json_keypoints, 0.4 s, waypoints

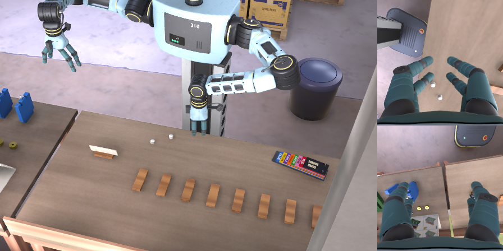R 388 -414 265, 0 0 -100, 0 100 0, 112, tips 19 -66 131, 19 66 131, -19 66 131, -19 -66 131. L 344 144 76, -1 1 -100, 91 41 0, 25, tips 19 21 131, 19 -21 131, -19 -21 131, -19 21 131. Base. Camera 1492 582 1352, -64 -27 -72, -39 92 0
{"right": {"points": [388.6, -414.0, 385.0, 388.4, -479.9, 265.0, 388.4, -348.2, 265.0], "thumb": [18.6, -65.8, 131.2], "index": [18.6, 65.7, 131.2], "middle": [-18.6, 65.7, 131.2], "ring": [-18.6, -65.7, 131.2]}, "left": {"points": [344.8, 142.3, 195.9, 364.6, 152.8, 75.8, 323.4, 134.5, 75.9], "thumb": [18.6, 20.6, 130.7], "index": [18.6, -20.6, 130.9], "middle": [-18.6, -20.6, 130.9], "ring": [-18.6, 20.9, 131.4]}, "base": [0.0, 0.0, 0.000]}

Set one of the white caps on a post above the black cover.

{"right": {"points": [388.6, -414.7, 384.7, 388.3, -480.4, 264.7, 388.3, -348.7, 264.8]}, "left": {"points": [374.0, 23.2, 169.1, 393.4, 35.9, 49.1, 354.7, 11.6, 49.0], "thumb": [18.6, 20.7, 130.7], "index": [18.6, -21.0, 130.9], "middle": [-18.6, -21.0, 131.0], "ring": [-18.6, 20.8, 131.4]}, "base": [0.1, 0.1, 0.000]}
